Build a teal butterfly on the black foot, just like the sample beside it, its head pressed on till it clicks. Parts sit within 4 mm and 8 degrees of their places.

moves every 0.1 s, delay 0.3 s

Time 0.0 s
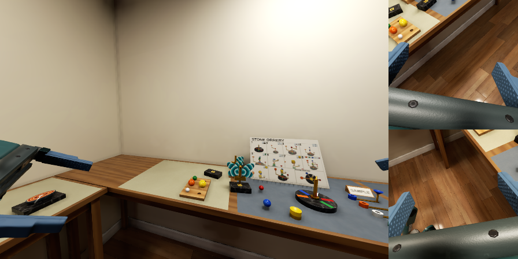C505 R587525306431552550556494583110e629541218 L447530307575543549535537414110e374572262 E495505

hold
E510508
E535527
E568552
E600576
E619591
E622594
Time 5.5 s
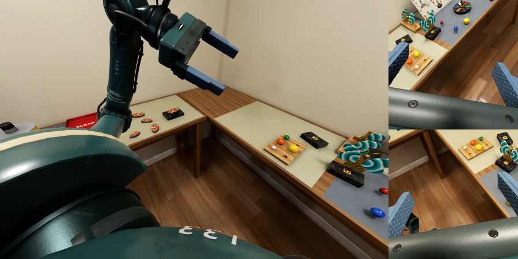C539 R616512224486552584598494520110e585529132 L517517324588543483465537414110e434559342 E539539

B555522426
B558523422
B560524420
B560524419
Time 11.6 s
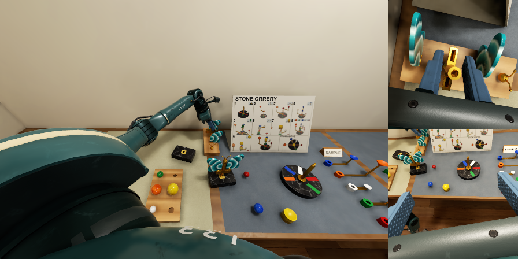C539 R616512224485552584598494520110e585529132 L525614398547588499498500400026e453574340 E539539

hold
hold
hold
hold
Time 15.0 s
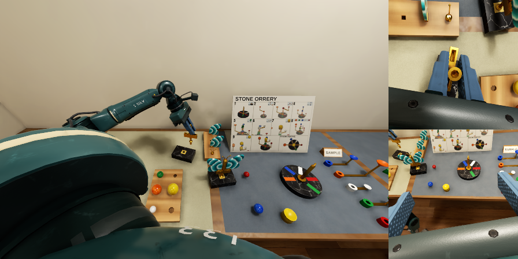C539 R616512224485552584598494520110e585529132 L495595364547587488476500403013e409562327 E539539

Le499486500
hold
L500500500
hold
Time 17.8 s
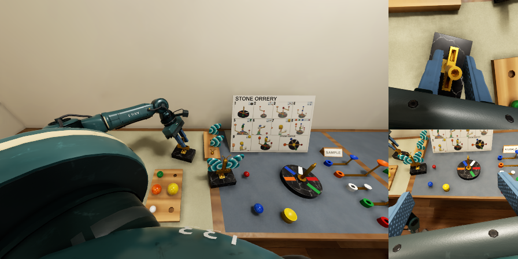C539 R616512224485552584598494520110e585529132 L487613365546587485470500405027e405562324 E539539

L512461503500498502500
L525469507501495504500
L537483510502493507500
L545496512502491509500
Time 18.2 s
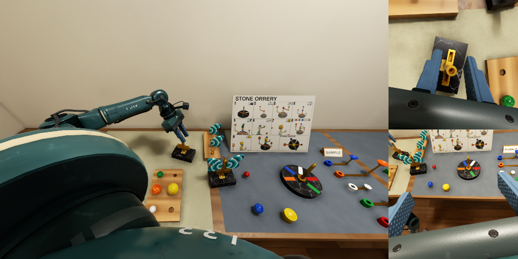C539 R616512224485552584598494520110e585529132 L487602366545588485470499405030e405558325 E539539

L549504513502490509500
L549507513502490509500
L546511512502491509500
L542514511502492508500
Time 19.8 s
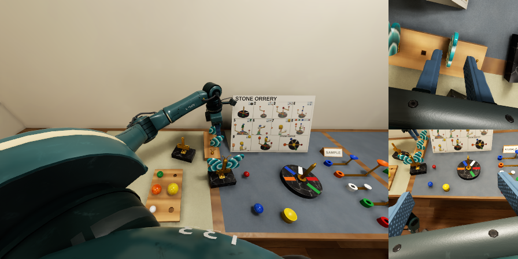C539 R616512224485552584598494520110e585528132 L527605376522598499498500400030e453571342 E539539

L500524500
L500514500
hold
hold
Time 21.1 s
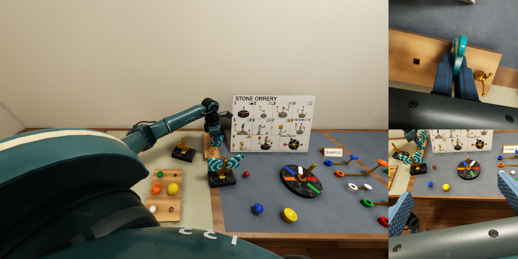C539 R616512224485552584598494520110e586528132 L527621377522597500498500400005e451578338 E539539

L490465501500482500500
L484468502499472500500
L479477502499465500500
L477485502500462499500e483502496
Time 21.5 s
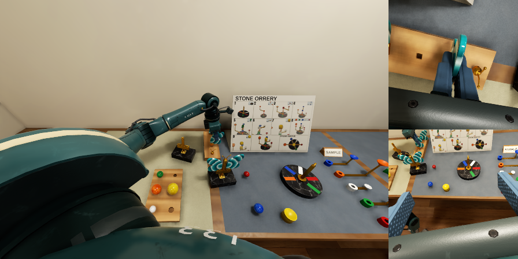C539 R616512224485552584598494520110e585528132 L526613376522597501503500400005e450575339 E539539

L476489502500461499500e485504495
L476492502500461500500
L476494502500462500500
L476496502500461500500e487495499
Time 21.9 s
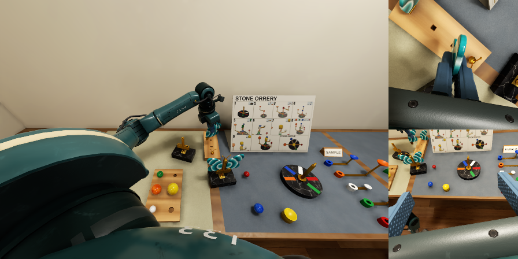C539 R616512224485552584598494520110e586528132 L518602377521597512550500413005e443574339 E539539

L476497501500461500500e487491500
L475496501500461500500e486486502
L475497500500461500500e486483503
L476497500500461501500e487480504
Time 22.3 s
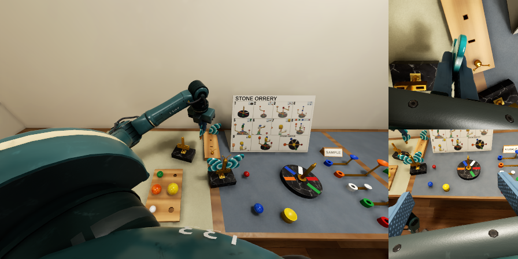C539 R616512224485552584598494520110e586528132 L507599378511597522590500456005e437573338 E539539

L476497500500461501500e488478504
L475497499500461500500e489479503
L475498499500461500500e491482502
L475498499500461501500e493486501
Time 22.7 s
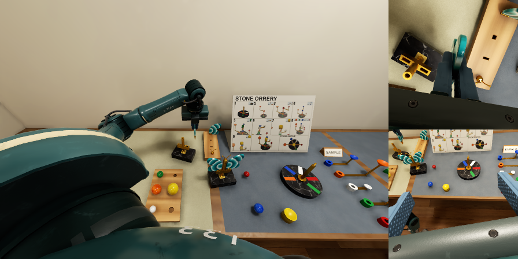C539 R616512224485552584598494520110e586528132 L496598378496597525599501513005e431566339 E539539

L476499498500461501500e492487500
L477502498501463501500e492490499
L480504498501467501500e493491499
L486506498500476500500e495494499
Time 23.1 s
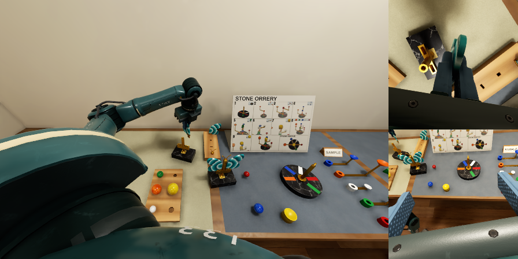C539 R616512224485552584598494520110e586529132 L485597378482596520575501566005e427559340 E539539

L491508499500485500500
hold
L499502500500498500500
hold
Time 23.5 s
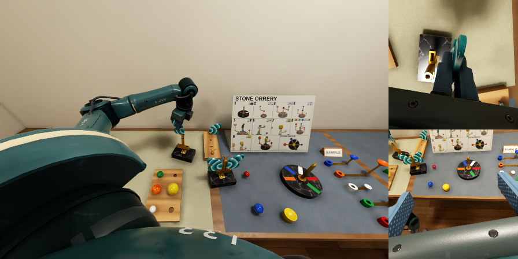C539 R616512224486552584598494520110e585529132 L477599377474596510537500593005e424555339 E539539

hold
L498501492
L495502484500500501500
L495505482
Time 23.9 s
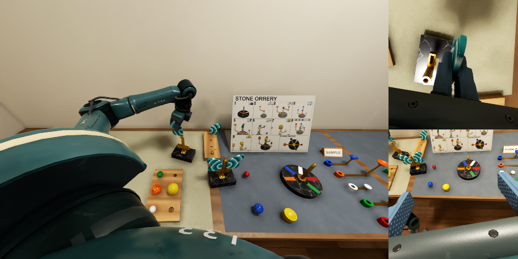C539 R616512224485552584598494520110e585529132 L476600377473596508530500595005e424555339 E539539

L496507485500499501500
L498509491
L499510497
L499511500
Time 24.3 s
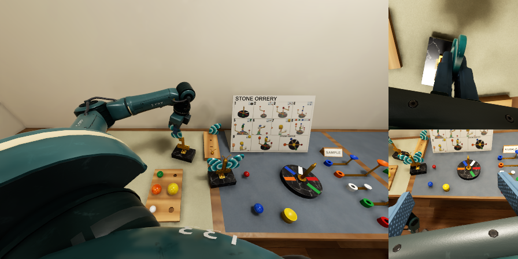C539 R616512224485552584598494520110e586529132 L474601372473596509530500595005e421555338 E539539

L499511501
L500507500
hold
hold
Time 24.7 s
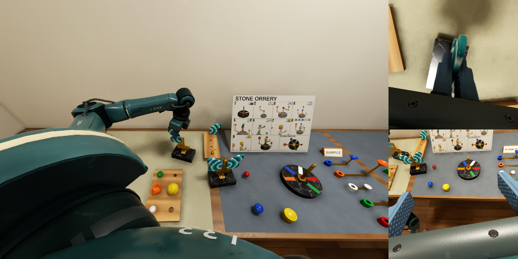C539 R616512224485552584598494520110e585529132 L473606369472596508530500595005e420555337 E539539

L500500500
L500500500500500500514
hold
hold
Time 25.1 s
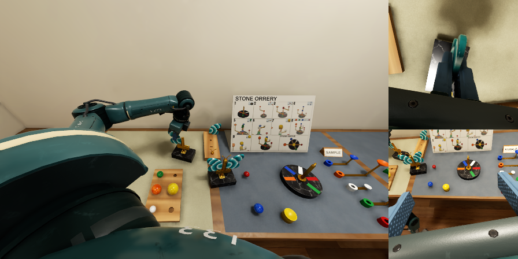C539 R616512224485552584598494520110e585529132 L473608369472596508530500595005e419556336 E539539

hold
L500499500
L500491500
L500480501500501499507
L501468501500502500500
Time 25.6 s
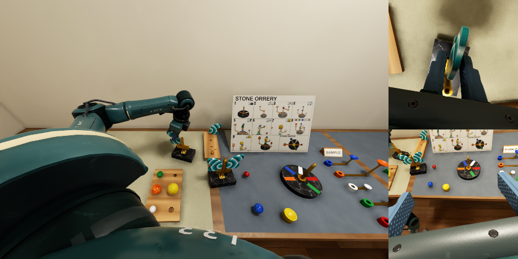C539 R616512224485552584598494520110e585529132 L473608369472596508530500595019e419556336 E539539

L503461502500506501507
L508466505500516501500e507487506
L512476509501525501500e505487505
L515487511502531502500
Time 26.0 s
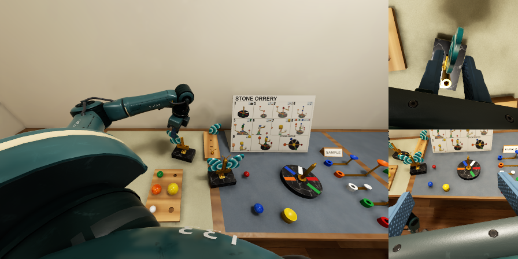C539 R616512224485552584598494520110e586529132 L474599370472596509531500595026e420554337 E539539

L517494512502535502500
L518498512502537502500
L518500512502537501500
L519501512503536501500
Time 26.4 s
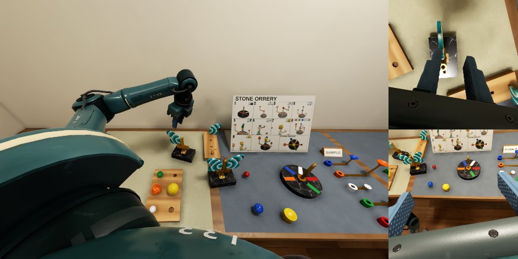C539 R616512224486552584598494520110e585529132 L478588373475595519561500579029e422550339 E539539

L519502511503536501500
L520502511503537500500
L519502511503537499500
L519502510503537499500
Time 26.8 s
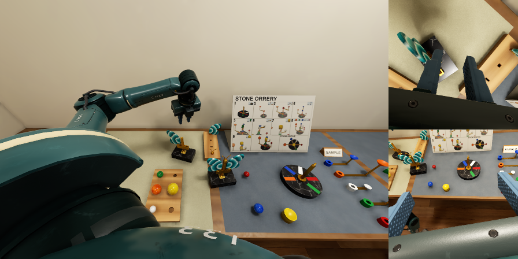C539 R616512224485552584598494520110e585529132 L486588378487594532593501536029e423550339 E539539

L519502509503536499500
L520502509503536499500
L520502509503537498500
L521502508503537498500
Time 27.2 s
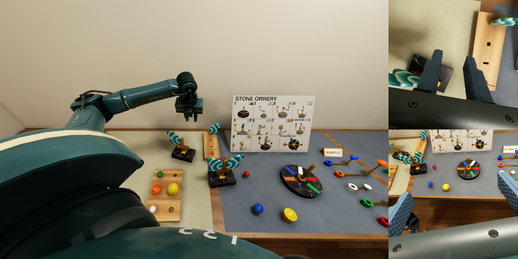C539 R616512224485552584598494520110e585529132 L495589383507592538598500481029e421550338 E539539

L520503508503537498500
L522505510502537497500e510501505
L523508512501536497500e518504508
L524511515501534498500
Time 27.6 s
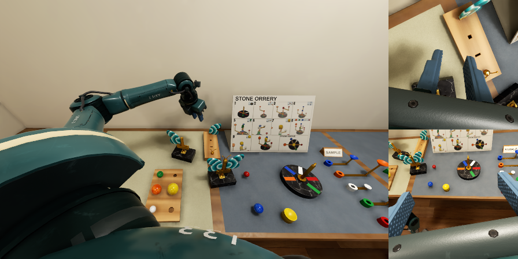C539 R616512224485552584598494520110e586529132 L504590387529591531574500432029e421550338 E539539

L525516518501532498500
L524519521501525498500
L522521522501517499500
L517517518501511500500
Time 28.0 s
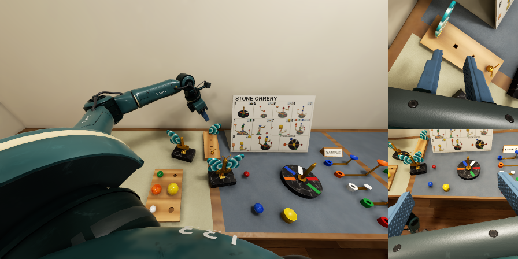C539 R616512224486552584598494520110e586529132 L513594392544589512529499404029e429553342 E539539

L511513513501507501500
L505507507
L501502503501501500500
hold
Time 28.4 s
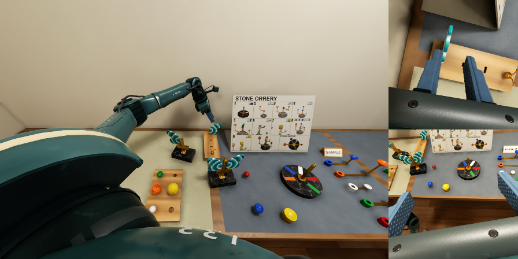C539 R616512224486552584598494520110e585528132 L523602401547588499500499400029e447557346 E539539

hold
L502510500
L504521500500499501500
L506531499500499502500
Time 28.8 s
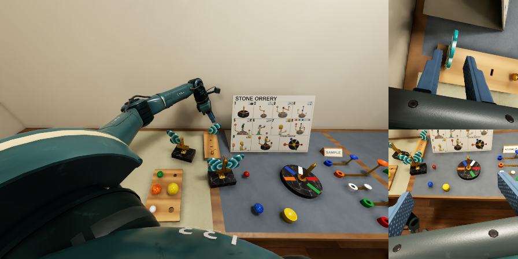C539 R616512224485552584598494520110e586529132 L524604403547588498497500400029e451557346 E539539

L507535499501499501490
L506529500
L504520500500500500500
L502509500
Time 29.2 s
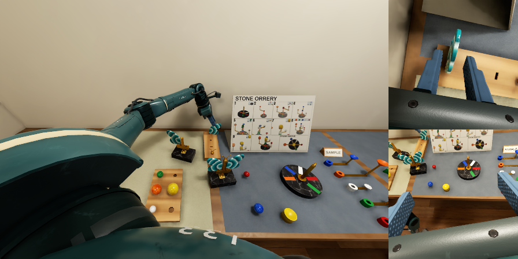C539 R616512224485552584598494520110e586529132 L525612403545589498497500400029e453560346 E539539

L501503499
L500500500
L500500500500500500481
hold
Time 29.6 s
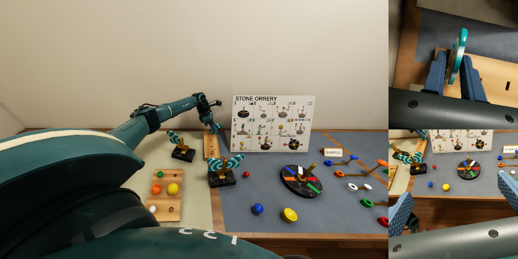C539 R616512224485552584598494520110e585529132 L527621402545589499498500400019e456563345 E539539

hold
hold
hold
hold
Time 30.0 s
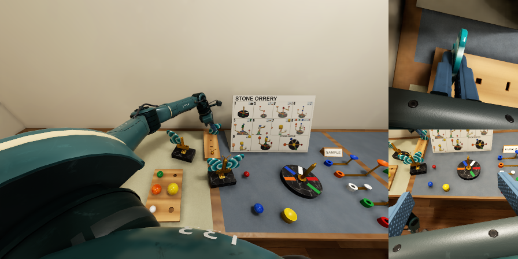C539 R616512224485552584598494520110e586529132 L527621402545589499498500400006e456564345 E539539

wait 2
L500490500
L499478499
L494466493500501500500
L488459485500503500500
L479461475500504499500
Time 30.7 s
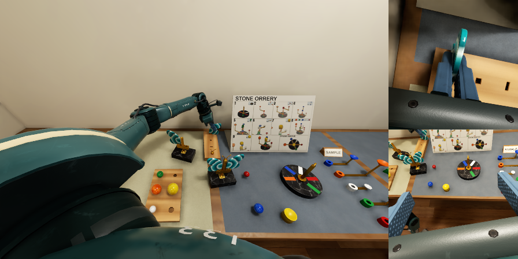C539 R616512224485552584598494520110e585529132 L527620402545589499498500400005e456563345 E539539

L473468467499506498500
L469477462499507498500
L468482460499507498500
L467486458498508498500
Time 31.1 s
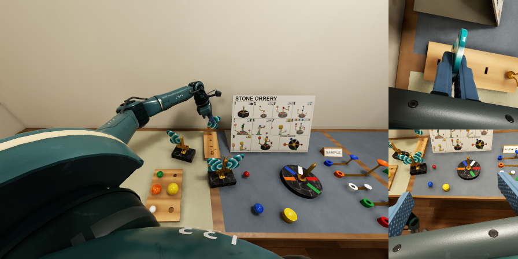C539 R616512224485552584598494520110e585529132 L523604396546589498495501400005e444558345 E539539

L466488458498508497500
L467491459499507497500
L468495460499507498500
L470503462499507499500
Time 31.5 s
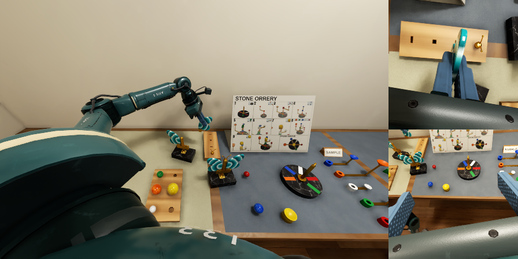C539 R616512224485552584598494520110e586529132 L509595379548587493484500401005e423553339 E539539

L474510468499506498500
L483516480499504499500
L492518491
L498512497499501500500
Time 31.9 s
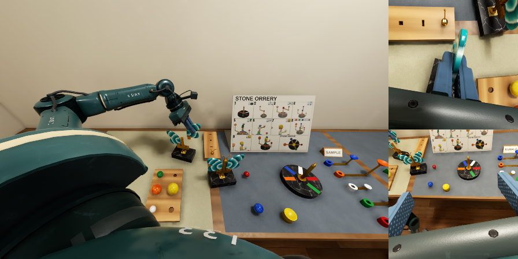C539 R616512224485552584598494520110e586529132 L495593362550586487474500403005e405545328 E539539

hold
L500500501
hold
L501500502
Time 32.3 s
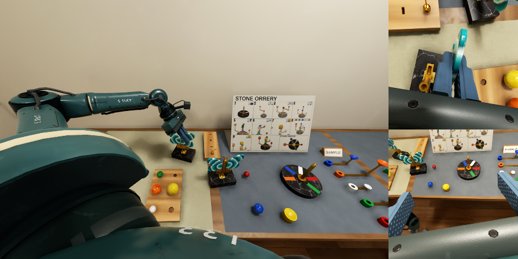C539 R616512224485552584598494520110e585529132 L491599356550585484470500404005e401541324 E539539

L503501508
L505503514501500499500
L505506517
L504508515
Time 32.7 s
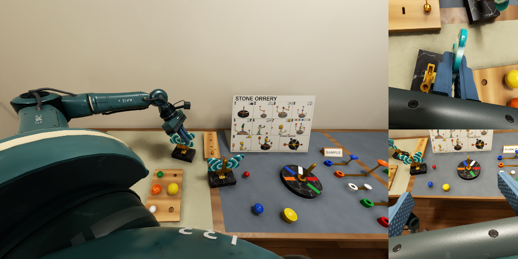C539 R616512224485552584598494520110e586529132 L491599357550585484470499404005e402542324 E539539

L502510509
L501511502
L502512500501500502500
L503512499501500504500
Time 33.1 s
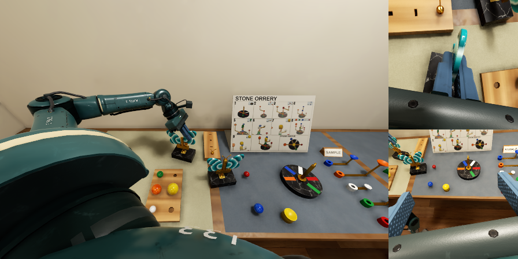C539 R616512224485552584598494520110e585528132 L493602363551585484470500405005e405546327 E539539

L502507499
hold
L500500500
hold
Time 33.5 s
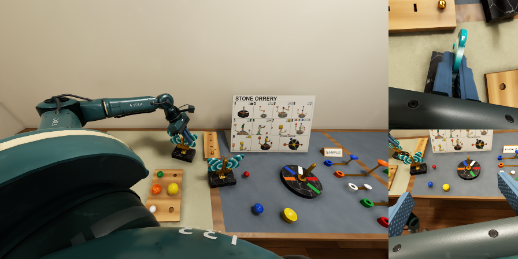C539 R616512224485552584598494520110e585528132 L494607363548587485470500405005e407548329 E539539

L500500500500500500514
hold
hold
hold
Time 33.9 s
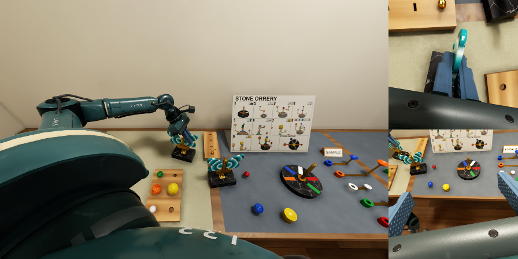C539 R616512224485552584598494520110e585529132 L494607363548587485470500405006e407548329 E539539

L500498500500500500503
L500490500
L500479500500500500506
L500464500
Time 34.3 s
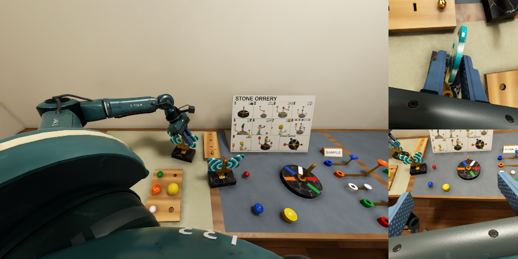C539 R616512224485552584598494520110e586529132 L494607363548587485470500405022e407548329 E539539

L501454500500500500506
L505457501500499502500
L510468501501498505500
L519487501502495508500e521505516
